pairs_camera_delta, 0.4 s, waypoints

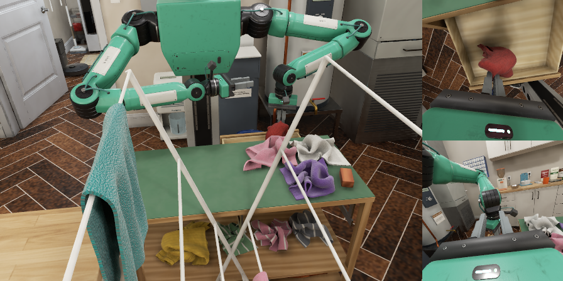R 139 -220 1266, 96 -17 20, 26 50 -82, 30. L 292 -76 1412, 4 85 53, -96 -11 24, 4. Base. Camera 1531, -4 -85 -53

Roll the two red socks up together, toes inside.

R: position x=+0 y=+0 z=+0 | L: position x=+0 y=+0 z=+0 grip=-4 | base forward=+0 left=+0 turn_left=+0.0
